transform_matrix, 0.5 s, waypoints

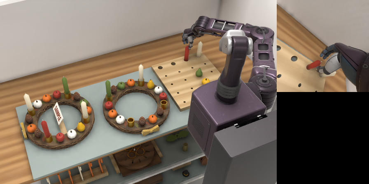R 644 -230 992, 0 0 -100, 100 -8 0, 32, tips 12 17 104, 20 61 105, 5 62 105, -8 33 55, -18 32 50. Base. Camera -514 516 2074, 64 -27 -72, -40 -92 -1
matrix: 0.079 0.997 -0.001 0.644 0.997 -0.079 0.002 -0.230 0.002 -0.001 -1.000 0.992; gripper: 0.032; thumb: 0.012 0.017 0.104; index: 0.020 0.061 0.105; middle: 0.005 0.062 0.105; ring: -0.008 0.033 0.055; little: -0.018 0.032 0.050
base: 0.000 0.000 0.000

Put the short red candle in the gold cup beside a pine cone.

matrix: 0.086 0.996 0.003 0.644 0.996 -0.086 0.001 -0.230 0.001 0.002 -1.000 0.954; little: -0.018 0.033 0.049
